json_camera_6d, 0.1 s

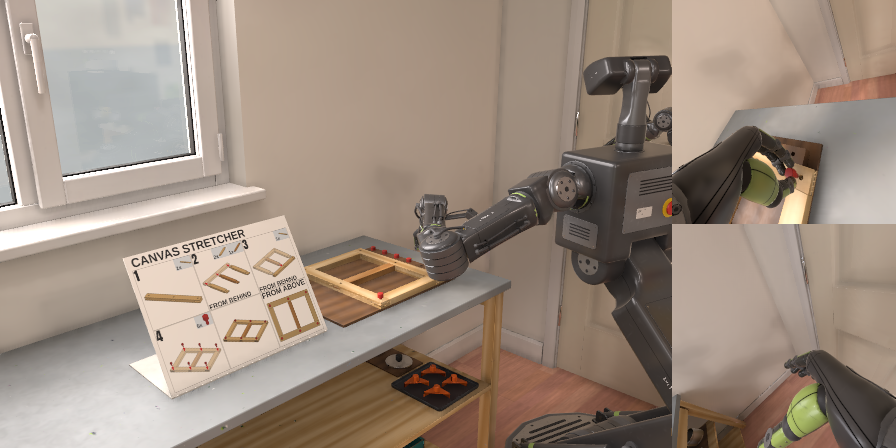R 850 -219 2050, -78 60 20, 17 -10 98, 96, tips 15 -12 123, 21 106 124, 4 106 125, -13 107 122, -28 104 102. L 275 112 1803, 2 96 29, -5 29 -95, 8, tips 15 -33 124, 24 -57 125, 7 -54 126, -10 -42 56, -22 -42 51. Base. Camera 712, -2 -95 -30
{"right": {"position": [0.850, -0.219, 2.050], "rotation": [-0.605, -0.795, 0.030, 0.174, -0.095, 0.980], "gripper": 0.096, "thumb": [0.015, -0.012, 0.123], "index": [0.021, 0.106, 0.124], "middle": [0.004, 0.106, 0.125], "ring": [-0.013, 0.107, 0.122], "little": [-0.028, 0.104, 0.102]}, "left": {"position": [0.275, 0.112, 1.803], "rotation": [0.999, -0.007, -0.050, -0.046, 0.293, -0.955], "gripper": 0.008, "thumb": [0.015, -0.033, 0.124], "index": [0.024, -0.057, 0.125], "middle": [0.007, -0.054, 0.126], "ring": [-0.010, -0.042, 0.056], "little": [-0.022, -0.042, 0.051]}, "base": [0.000, 0.000, 0.000]}

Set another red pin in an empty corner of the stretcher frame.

{"right": {"position": [0.850, -0.219, 2.050], "rotation": [-0.605, -0.795, 0.030, 0.174, -0.095, 0.980], "gripper": 0.096, "thumb": [0.015, -0.012, 0.123], "index": [0.021, 0.106, 0.124], "middle": [0.004, 0.106, 0.125], "ring": [-0.013, 0.107, 0.122], "little": [-0.028, 0.104, 0.102]}, "left": {"position": [0.278, 0.113, 1.800], "rotation": [0.999, -0.007, -0.050, -0.046, 0.293, -0.955], "gripper": 0.000, "thumb": [0.016, -0.042, 0.121], "index": [0.023, -0.052, 0.123], "middle": [0.006, -0.050, 0.123], "ring": [-0.010, -0.042, 0.056], "little": [-0.022, -0.042, 0.051]}, "base": [0.000, 0.000, 0.000]}
